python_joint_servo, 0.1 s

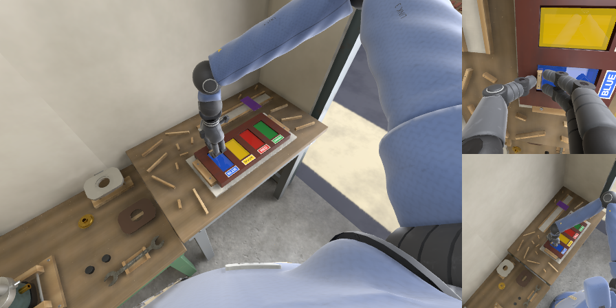R joints 103 24 -124 116 -58 -7 -28, 667 -62 66, 11 3 -99, -89 -43 -11, 10, tips 0 -16 176, 15 16 178, -15 16 178. Torso joints 796. Base. Head -13 53. Camera 130 -21 743, 58 -13 -80, -23 -97 0
arm.servo_j([1.801, 0.420, -2.158, 2.021, -1.009, -0.123, -0.488])
arm.gripper.move(0.010)
arm.move_thumb(0.000, -0.016, 0.176)
arm.move_index(0.015, 0.016, 0.178)
arm.move_middle(-0.015, 0.016, 0.178)
torso.move(0.796)
base.move(0.000, 0.000, 0.000)
head.move(-0.228, 0.926)

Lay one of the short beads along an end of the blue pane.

arm.servo_j([1.801, 0.419, -2.158, 2.020, -1.009, -0.123, -0.488])
arm.gripper.move(0.012)
arm.move_thumb(0.000, -0.018, 0.176)
arm.move_index(0.015, 0.017, 0.178)
arm.move_middle(-0.015, 0.017, 0.178)
head.move(-0.228, 0.924)
